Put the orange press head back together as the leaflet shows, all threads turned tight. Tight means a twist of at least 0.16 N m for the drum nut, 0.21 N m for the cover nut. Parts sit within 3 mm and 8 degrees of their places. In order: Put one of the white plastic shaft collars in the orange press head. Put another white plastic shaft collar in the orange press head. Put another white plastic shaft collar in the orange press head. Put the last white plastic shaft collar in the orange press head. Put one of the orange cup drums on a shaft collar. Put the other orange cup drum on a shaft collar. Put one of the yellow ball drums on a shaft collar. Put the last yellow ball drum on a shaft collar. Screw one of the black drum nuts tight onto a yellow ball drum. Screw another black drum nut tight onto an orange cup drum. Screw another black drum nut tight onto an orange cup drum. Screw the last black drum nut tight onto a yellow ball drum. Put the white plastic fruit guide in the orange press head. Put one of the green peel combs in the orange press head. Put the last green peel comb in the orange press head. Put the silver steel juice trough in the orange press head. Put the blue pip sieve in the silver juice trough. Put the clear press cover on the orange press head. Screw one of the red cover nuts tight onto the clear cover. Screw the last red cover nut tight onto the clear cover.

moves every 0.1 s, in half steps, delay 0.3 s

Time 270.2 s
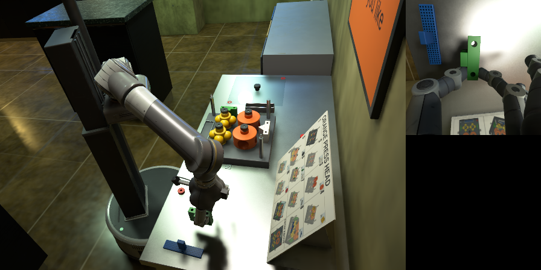C539 R478691392492599510547495588013t500479675i530597676m500516677r470595676e417595454

R500486568503572499500
R501486567502572501500e473448528
R501486567502572501500
R500486568503572499500
R500486568501572498500
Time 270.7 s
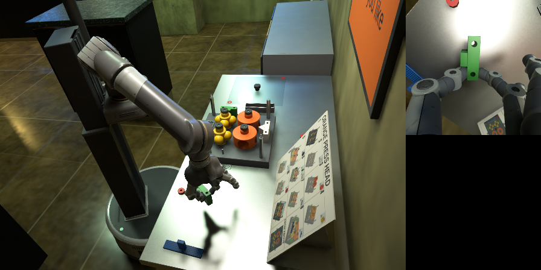C539 R479688412501599513595495532013t500479675i530595677m500516677r470595676e408579461

R501486567500572500500
R503486568502572501500
R501488569503570499500
R500488568503570499500
R501486569500572500500e502456565
